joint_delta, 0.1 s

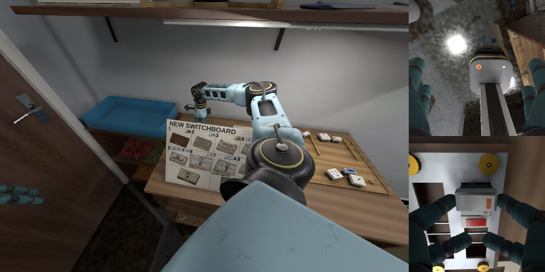R joints 82 72 -98 67 -88 74 -120, 469 -555 88, 0 -3 -100, 41 -91 3, 41, tips 19 -29 131, 19 28 131, -19 14 109, -19 -13 109. L joints 118 30 -115 84 -65 83 -42, 523 142 271, 0 0 -100, 0 -100 0, 112, tips 19 66 131, 19 -66 131, -19 -66 131, -19 66 131. Torso joints 702. Base. Head -54 46. Camera 101 -67 623, 40 -57 -72, -81 -58 0

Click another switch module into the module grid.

R489495498492504488492485t500504499i500492498m500500500r500500500 B500500500 E501500
